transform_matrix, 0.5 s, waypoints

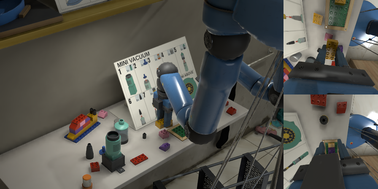R 369 -262 91, 0 0 -100, -100 1 0, 44. L 419 0 92, 0 0 -100, -98 21 0, 30. Base. Camera -428 1160 1132, 54 -65 -54, -76 -65 3
right matrix: -0.007 -1.000 0.002 0.369 -1.000 0.007 -0.001 -0.262 0.001 -0.002 -1.000 0.091; gripper: 0.044
left matrix: -0.215 -0.977 0.004 0.419 -0.977 0.215 0.000 0.000 -0.001 -0.004 -1.000 0.092; gripper: 0.030
base: 0.000 0.000 0.000

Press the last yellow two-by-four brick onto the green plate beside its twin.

right matrix: -0.006 -1.000 0.001 0.370 -1.000 0.006 0.000 -0.261 0.000 -0.001 -1.000 0.091
left matrix: -0.215 -0.977 0.003 0.420 -0.977 0.215 0.000 0.000 0.000 -0.003 -1.000 0.091; gripper: 0.018
base: -0.019 -0.067 0.070
